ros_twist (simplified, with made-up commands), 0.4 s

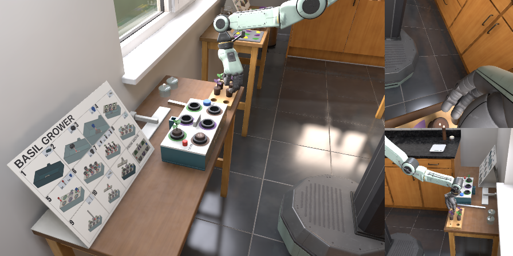R 636 0 85, 15 -18 -97, -62 75 -24, 43, tips 19 25 149, 31 87 150, 8 87 150, -13 48 79. Base. Camera 415 1174 730, 26 -76 -60, -95 -32 -1

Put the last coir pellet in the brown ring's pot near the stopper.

twist: {linear: {x: 0.001, y: 0.000, z: -0.066}, angular: {x: 0.00, y: 0.01, z: 0.00}}
gripper: {position: 0.043}
thumb: {thumb_x: 0.000, thumb_y: 0.000, thumb_z: 0.000}
index: {index_x: 0.000, index_y: 0.000, index_z: 0.000}
middle: {middle_x: 0.000, middle_y: 0.000, middle_z: 0.000}
ring: {ring_x: 0.000, ring_y: 0.000, ring_z: 0.000}
cmd_vel: {linear: {x: 0.000, y: 0.000}, angular: {z: 0.000}}
